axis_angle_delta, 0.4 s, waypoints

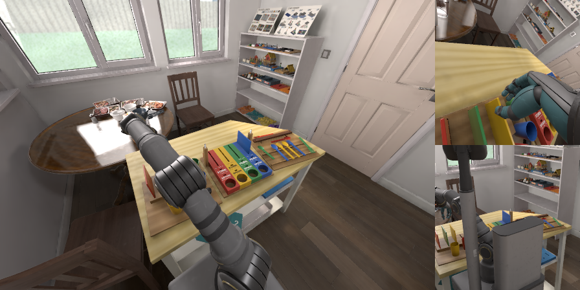R 597 40 190, 2 14 -99, 45 -89 -12, 22, tips 13 22 105, 18 57 106, 4 56 105. Base. Head -33 39. Camera 11 112 661, 65 -43 -63, -55 -83 0

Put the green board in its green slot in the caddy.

position: -3.5 2.7 -0.3; rotation: -0.23 -0.31 -0.92 28.0; gripper: 2.2; thumb: 0.0 -0.1 0.0; index: 0.0 0.0 0.0; middle: 0.0 0.0 0.1
base: 0.0 0.0 0.0
